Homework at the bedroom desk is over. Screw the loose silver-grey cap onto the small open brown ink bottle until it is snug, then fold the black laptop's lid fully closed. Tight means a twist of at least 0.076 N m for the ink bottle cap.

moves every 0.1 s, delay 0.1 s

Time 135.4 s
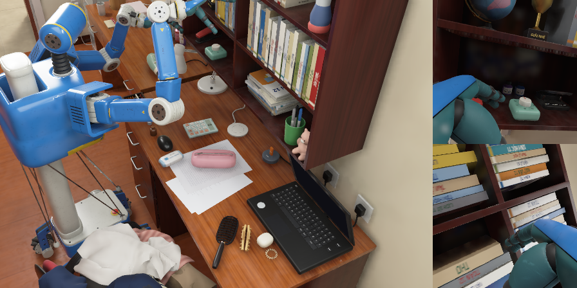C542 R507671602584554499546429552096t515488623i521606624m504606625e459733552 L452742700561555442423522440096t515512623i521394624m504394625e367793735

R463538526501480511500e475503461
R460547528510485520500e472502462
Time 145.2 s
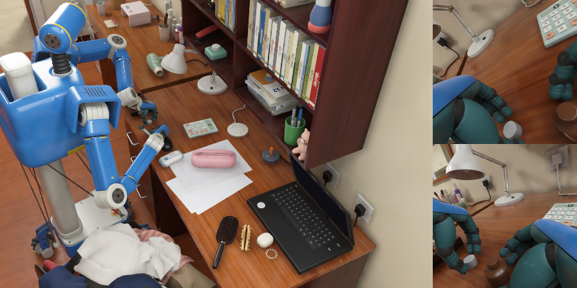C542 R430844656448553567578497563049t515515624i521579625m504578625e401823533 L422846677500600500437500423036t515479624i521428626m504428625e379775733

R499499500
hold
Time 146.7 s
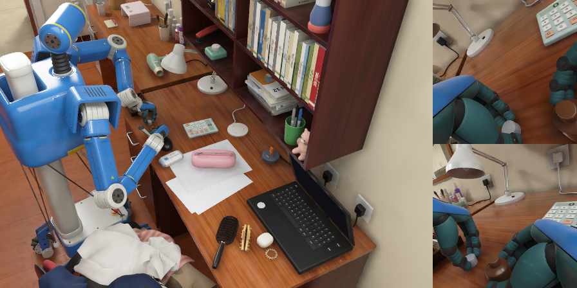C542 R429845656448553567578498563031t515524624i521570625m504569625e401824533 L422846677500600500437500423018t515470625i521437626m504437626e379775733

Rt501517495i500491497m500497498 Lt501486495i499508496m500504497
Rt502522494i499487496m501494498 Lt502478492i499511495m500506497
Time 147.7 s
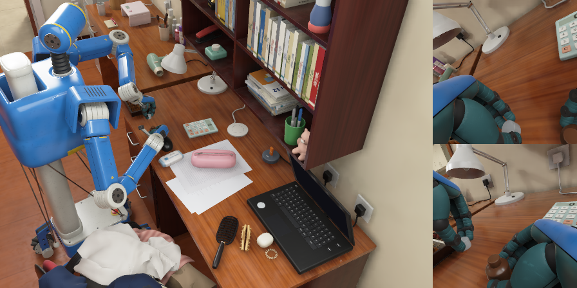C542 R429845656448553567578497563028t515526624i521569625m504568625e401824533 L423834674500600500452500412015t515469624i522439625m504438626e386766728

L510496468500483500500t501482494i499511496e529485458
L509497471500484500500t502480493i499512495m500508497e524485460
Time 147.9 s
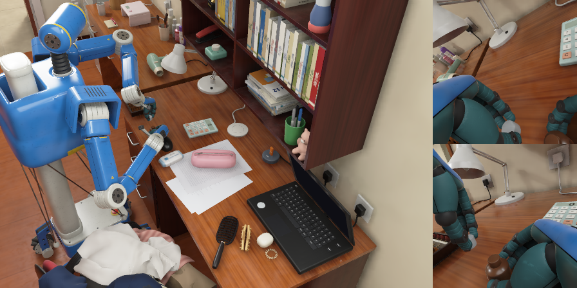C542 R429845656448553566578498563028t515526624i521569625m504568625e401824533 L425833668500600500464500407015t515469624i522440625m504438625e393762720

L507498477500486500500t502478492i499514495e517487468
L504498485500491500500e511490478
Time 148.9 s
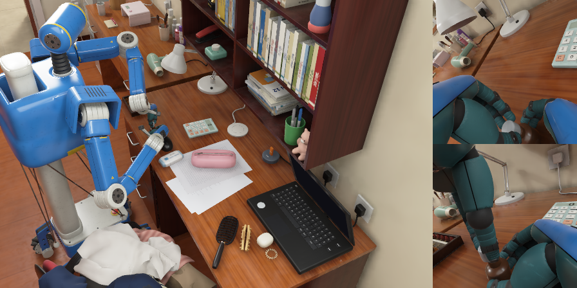C542 R429845656448553567578497563028t515526624i521569625m504568625e401824533 L429833657500600500483500401015t515469624i522440625m504438626e401756705

L499505500e502496495
L499502500
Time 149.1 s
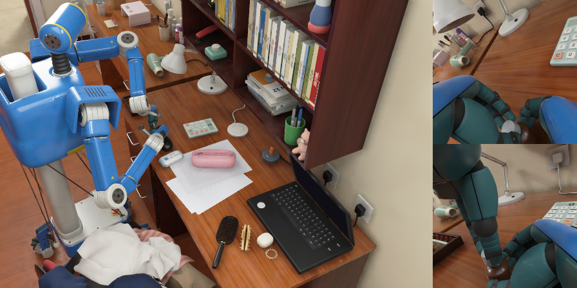C542 R429845656448553567578497563028t515526624i521569625m504568625e401824533 L429835657500600500483500401015t515469624i522440625m504438626e402755703

L499500500500507500500
L498500500500519500500
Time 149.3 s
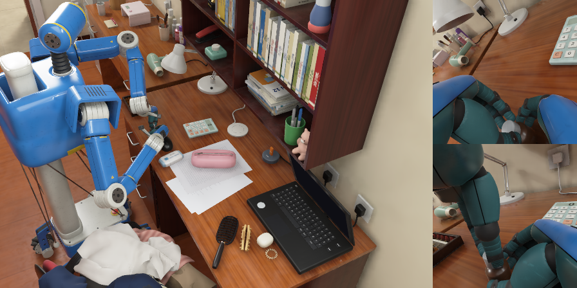C542 R429845656448553566578498563028t515526624i521568625m504568625e401823533 L429836657500600500483500401015t515469624i522439625m504438626e402754703

L498500500499533500500t501483495i498511496m500507497e494490513
L499500500499545500500t501480493i498513495m500508496
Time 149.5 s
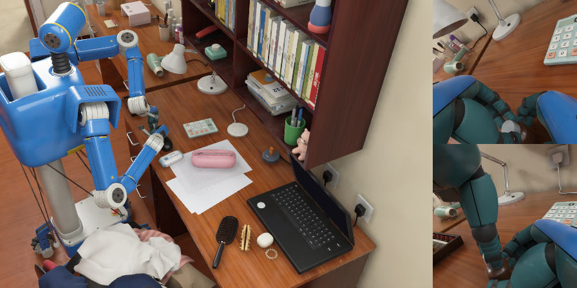C542 R429845656448553567578498563028t515526624i521568625m504568625e401823533 L429836657500600500471500404015t515469624i522439625m504438626e402753704

L498500500500551500500t501478492i499514494m501509496
L498500500500553500500m501508497
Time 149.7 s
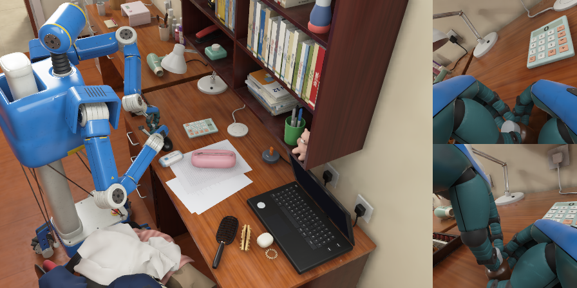C542 R429845656448553567578497563028t515526624i521568625m504568625e401824533 L429836657500600500450500413015t515469624i521440625m504438625e400749708

L498500500500553500500i499514495e480477528
L498500500499553500500
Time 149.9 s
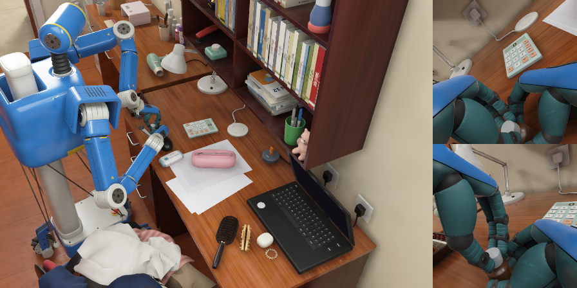C542 R429845656448553567578497563028t515526624i521568625m504568625e401824533 L429836656500600500415500447014t515469624i522440625m504439625e396745714

L498500500499553500500e475478528
L498500501500554500500
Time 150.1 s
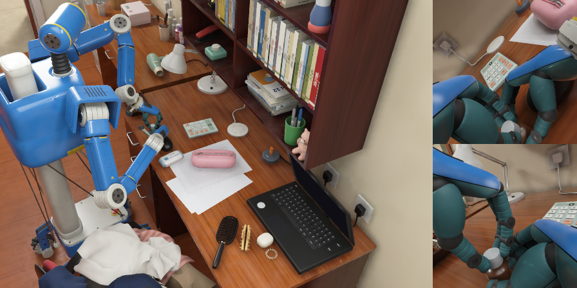C542 R429845656448553567578497563028t515526624i521568625m504568625e401824533 L429836656499600500401499484015t515469624i521440625m504439625e391740720

L498500501500555500500e483476510
L498500501499554500500
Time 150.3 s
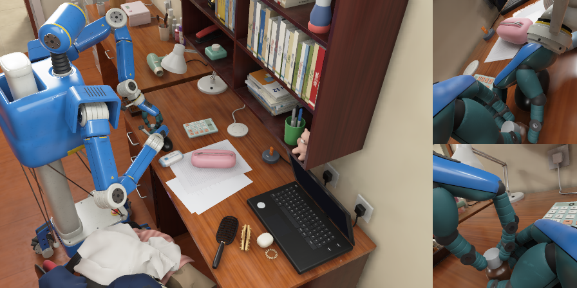C542 R429845656448553567578497563028t515526624i520568625m504568625e401824533 L428836656499600501403499523015t515469624i520440625m504439625e387735724

L499500501499553500500
L500500500499553500500
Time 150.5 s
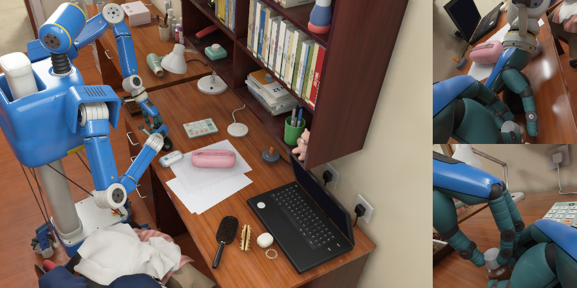C542 R429845656448553567578497563028t515526624i520568625m504568625e401823533 L428837656500600500420499559015t515469624i520440625m504439625e384729724

L500500501500553500500e515490474
L499500501500553500500
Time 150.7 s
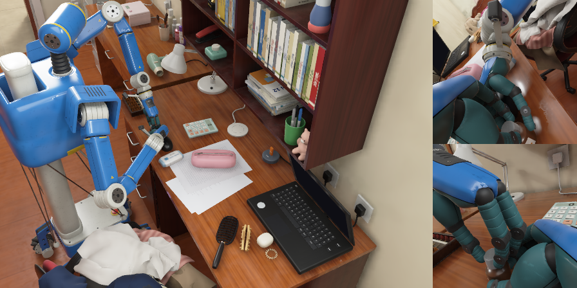C542 R430844656448553567578497563028t515526624i520568625m504568625e402823533 L428837656500600500449500586015t515469624i520440625m504439625e386724719

L499500502500554500500
L500500502500554500500
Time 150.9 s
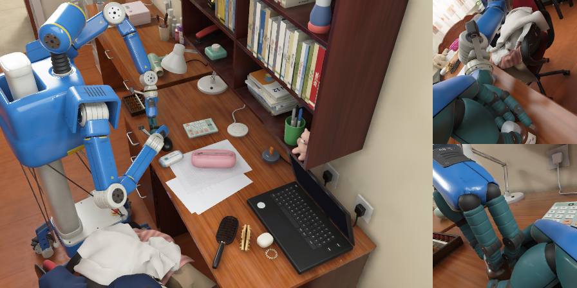C542 R430844656448553567578497563028t515526624i520568625m504568625e402823533 L428837657500600500486500599015t515469624i520440625m504439625e389724715

L500500501501553500500
L500500500501553500500
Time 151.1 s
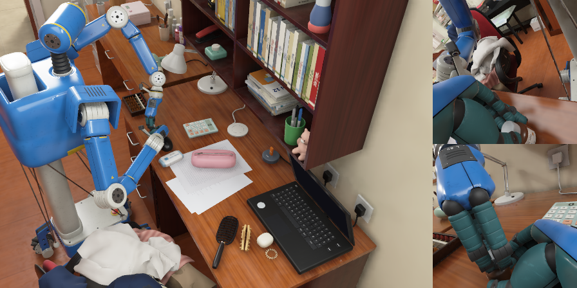C542 R430845656448553567578498563028t515526624i520568625m504568625e401823533 L428837657500600500526500597015t515469624i520440625m504439625e393727710

L500500500500554500500e518523475
L500500500500553500500e515526480
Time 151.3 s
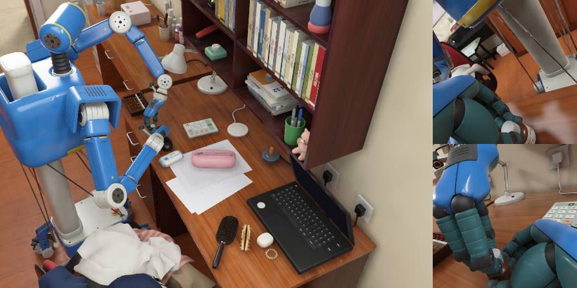C542 R430845656448553567578498563028t515526624i520568625m504568625e401823533 L428837657500600500561500579015t515469624i520440625m504439625e397730704

L500500500500553500500
L500500499501553500500
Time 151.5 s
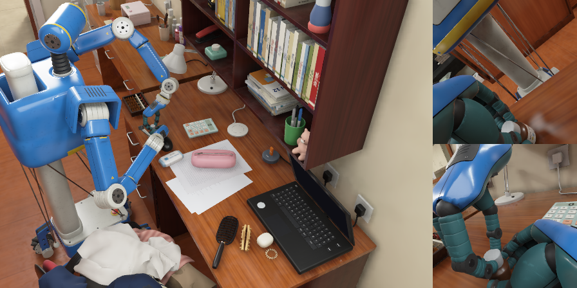C542 R430845656448553567578497563028t515526624i521568625m504568625e401824533 L428837658500600500587500549015t516469624i520440625m504439625e400735700

L500500498501549499500
L500500498500543499500
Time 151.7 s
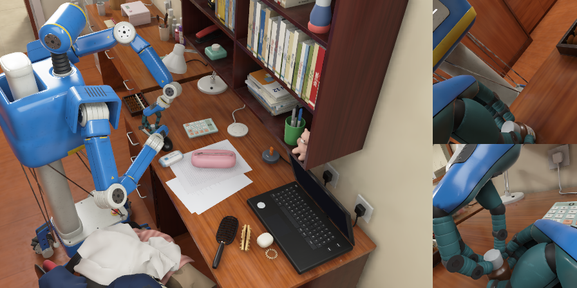C542 R429845656448553566578498563028t515526624i521568625m504568625e401824533 L428837658500600500599500513015t516469624i520440625m504439625e403737694

L500500499500536500500t498478492i500514495
L500500500500530500500e503502487
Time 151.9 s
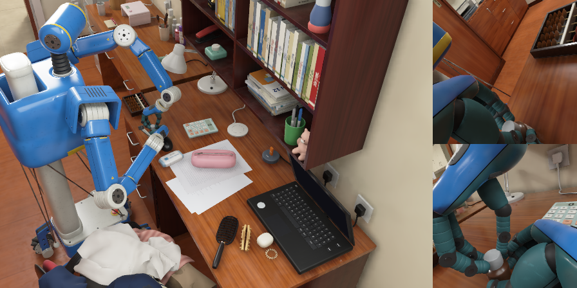C542 R429845656448553567578497563028t515526624i520568625m504568625e401824533 L428837658500600500598500481014t518469624i520440625m504440625e404737688

L500500499500525500500e501502494
L499500499500520499500
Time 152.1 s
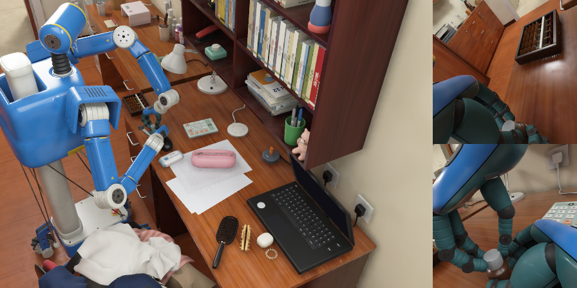C542 R430845656448553567578497563027t516525624i520568625m504567625e401824533 L429837658500600500591500459014t518468624i521440625m504440625e404737686

L499500499500514499500t495479492
hold
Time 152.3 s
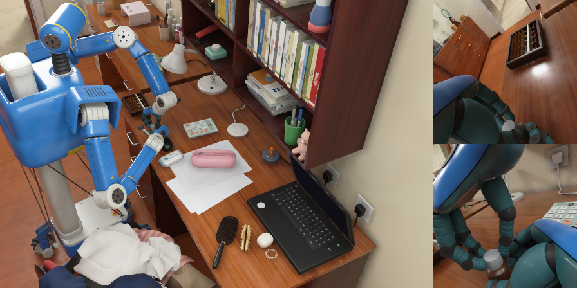C542 R430845656448553567578497563027t516525624i520568624m504567624e401824533 L429837658500600500584500446013t520468624i521439625m504440625e404737685

L500500499500502500500t492479492
L500500500
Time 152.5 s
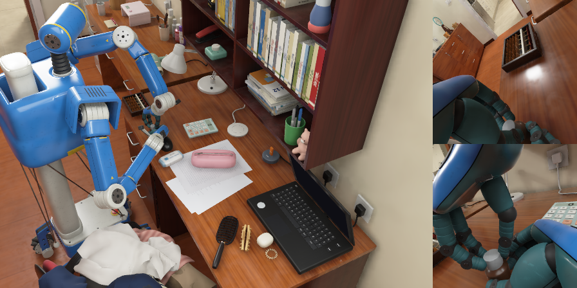C542 R430845656448553567578497563027t516525624i520568624m504567624e401824533 L429837658500600500581500441013t520468624i521439625m504440625e404736684

Rt499522494
Rt499511497i500493498m500497499 Lt495489497i500508498m501503499
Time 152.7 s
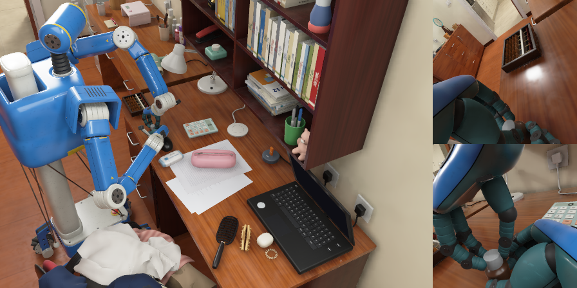C542 R430845656448553567578497562027t516525624i520568624m504567624e401824533 L429837658499600500581501441013t520468624i521439625m504440625e404737684

Rt500500499i500499500m500499500 Lt501500500i500500501m500501500
Rt500498500i500502500m500502500 Lt500502500i500498500m500498500
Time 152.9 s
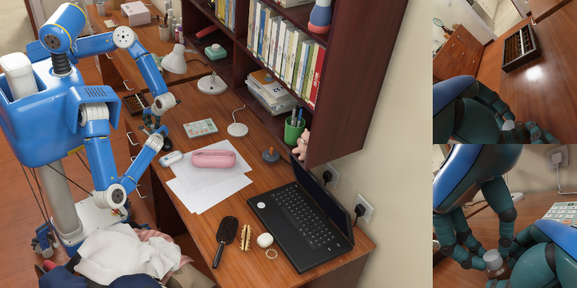C542 R430845656448553567578497562028t516525624i520568624m503567624e401824533 L429837658499600500581501441014t520468624i521439626m504440625e404737684

Rt500496500i500504500m500504500 Lt499504500i500496500m500496500
Rt500491500i500510500m500511500 Lt497511500i500489499m500488500
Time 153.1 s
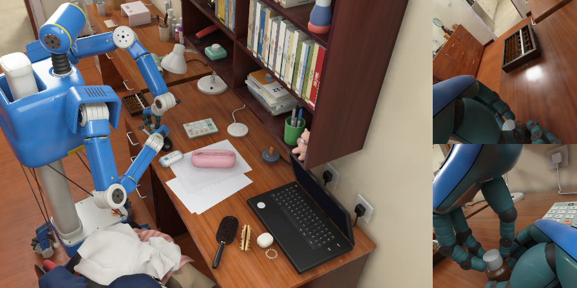C542 R430845656448553567578497563031t516523624i520570625m503568624e401824533 L429837658499600500581501441017t521470624i521437626m504439625e404737684

Rt499492500i500511500m501511500 Lt496511500i499488499m500487500
Ri501506501m501507501 Lt496506500i500493499m500491500
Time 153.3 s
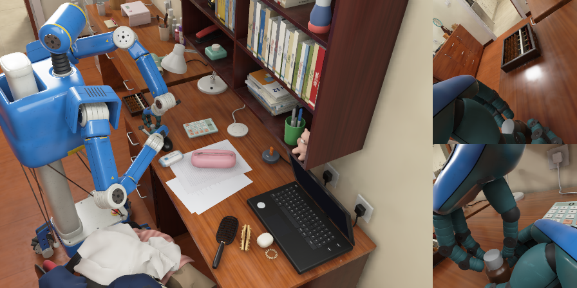C542 R429845656448553567578498563042t516518624i520575625m503574624e401824533 L429837658500600500581500441029t519475624i522431626m504432625e404737684

Ri501501501 Li500499500m501498500
R501497498 L498495500
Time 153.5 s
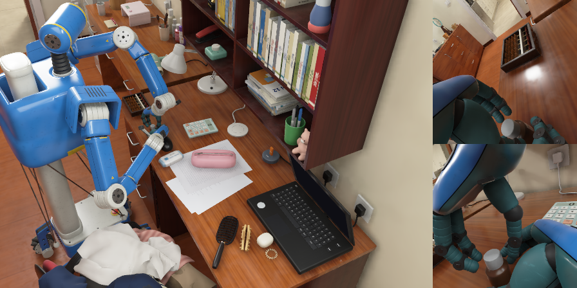C542 R429845656448553567578498563049t516515624i521580625m504579625e401824533 L429837658500600500581500441038t517479624i521426625m504426625e404737684

R504493494 L498488500m500501500
R507488489 L499480500t499500500
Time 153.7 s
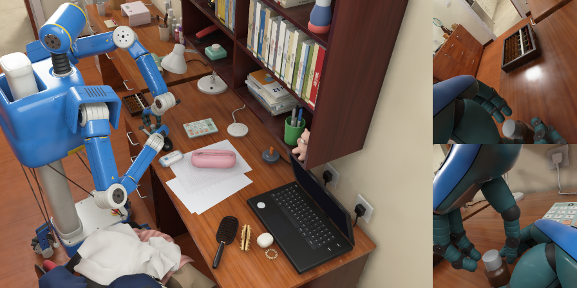C542 R430844656448553566578498563050t515515624i521579626m504579625e402823533 L429837658500600500581500441037t516479624i521427625m504427625e404736684

R511483484 L499474500
R517482481499502498500 L498476500498497499500
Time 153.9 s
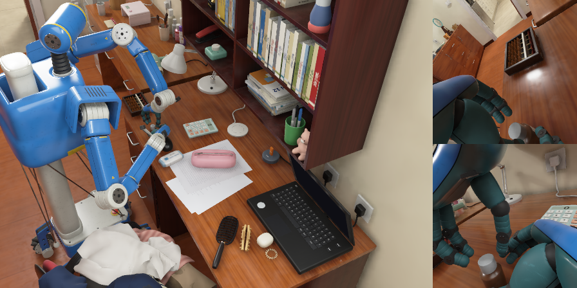C542 R432841653448553567578498563050t515514624i521579626m504579625e403821531 L429832658500600500581500441037t516479624i521428625m504427625e404734684

R524485481497505496500 L497485501494492499500
R529487480497508494500 L496492503491488499500
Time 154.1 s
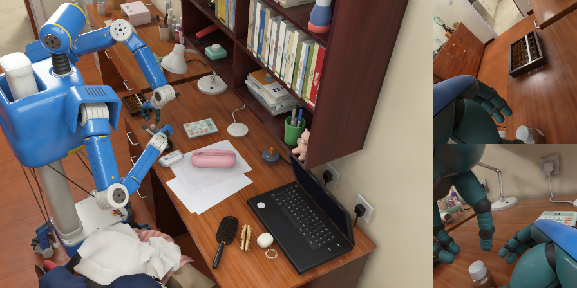C542 R437838648450555567579497561050t515514624i521579626m504579625e405818527 L429827657501600498582498443037t515479624i521428625m504427625e402730686

R532488480497510492500 L496495505490487499500
R533487478496511492500 L496494505489486499500
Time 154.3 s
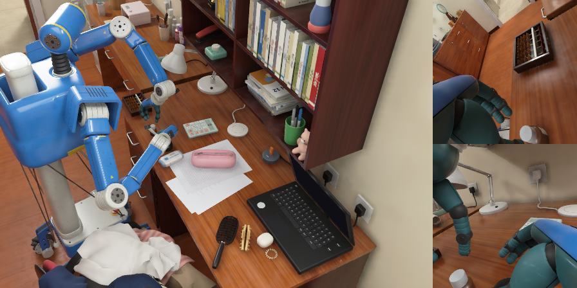C542 R444836644457559569583494556050t515514624i521579626m504579625e405815525 L428826658502600491587494452037t515479624i521428625m504427625e401729691

R533487478496511492500e494496495 L496493505489486499500
R533487479496510492500e495498497 L495493505489486499500
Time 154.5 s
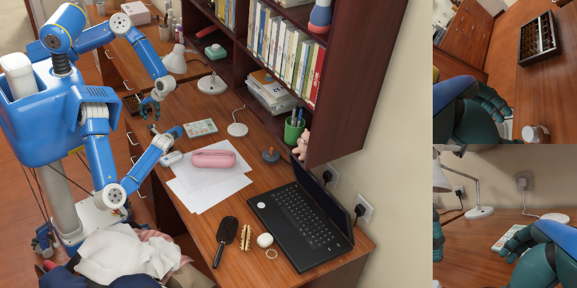C542 R452833639467563570586491549050t515514624i521579626m504579625e404813523 L428825658504598483592490462037t515479624i521428625m504427625e399729698

R533487479496510492500e497498498 L495493506489486499500
R534487479496511491500e498499498 L495493507489486499500
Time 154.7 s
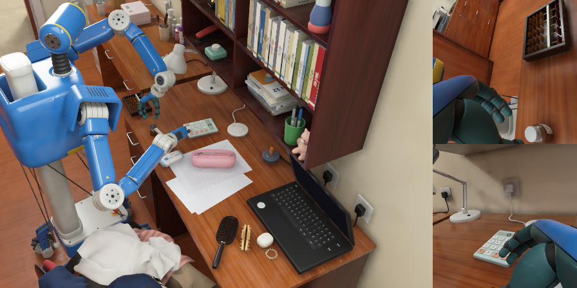C542 R458831635473566570589488545050t515514624i521579626m504579625e403813522 L427824659506597478594487470037t515479624i521428625m504427625e397728704

R534487479496511491500 L495492508489486499500
R533487479496511492500 L495492508490486499500
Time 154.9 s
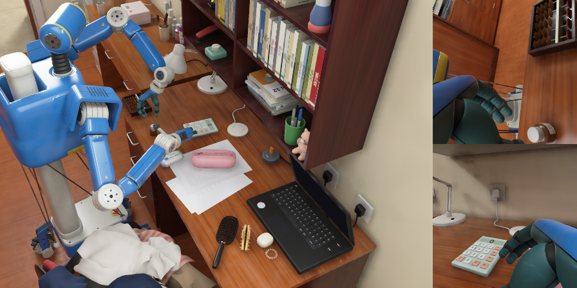C542 R468828630486570570592482536050t515514624i521579626m504579625e402812522 L426822661511594469597484484037t515479624i521428625m504427625e393729711

R533487480496511492500 L494491509490485499500
R534487480496511492500 L494491509490485499500
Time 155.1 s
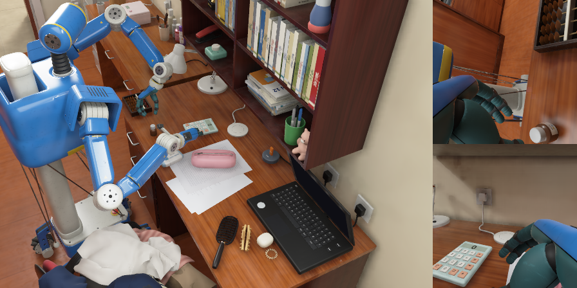C542 R474827626493573569593479531050t515514624i521579626m504579625e403812522 L426821662514592465598482493037t515479624i521428625m504427625e390729717

R534487480496511492500 L494490510490486499500
R534486481496511492500 L494490510490486499500
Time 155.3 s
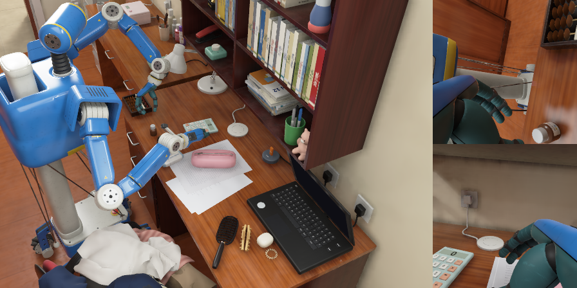C542 R484824620505575566594474523050t515514624i521579626m504579625e403813522 L425819664520589459598482509037t515479624i521428625m504427625e385729724

R534486480495512492500 L494490511490485499500
R534486481495511492500 L494490511490486499500
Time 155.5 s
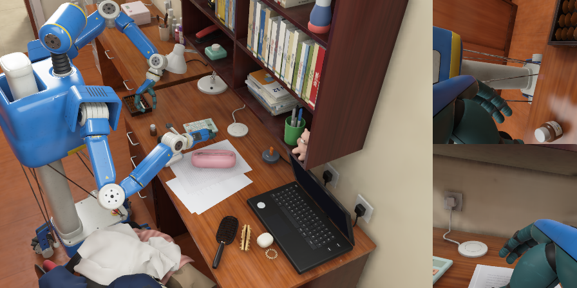C542 R492821616515577563594469516050t515514624i521579626m504579625e405814524 L424816666526585455596482521037t515479624i521428625m504427625e380730730

R534487481496511492500 L494489511490486499500
R534487481496511492500 L494488511490485499500
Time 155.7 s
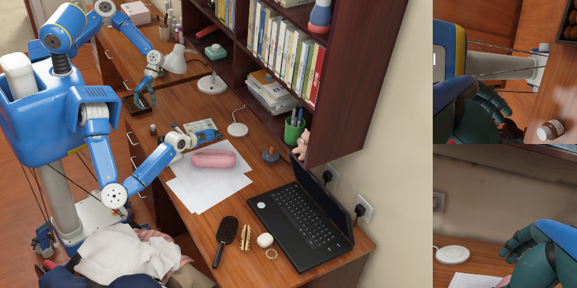C542 R500818611524578558593464509050t515514624i521579626m504579625e407815525 L423814668531582452593483532037t515479624i521428625m504427625e374731735

R534487481495511492500 L493488512491485499500
R535485482495511492500 L493488512491485498500
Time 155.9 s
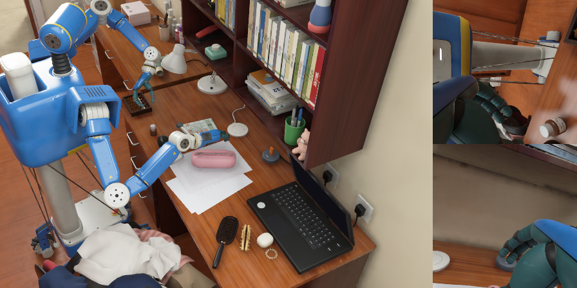C542 R508816607533578554591459503050t515514624i521579626m504579625e409816528 L423812670538578450589486544037t515479624i521428625m504427625e368732740

R534486482496511493500 L493487512491485498500
R534487482495511493500 L493487512491485498500e469501513
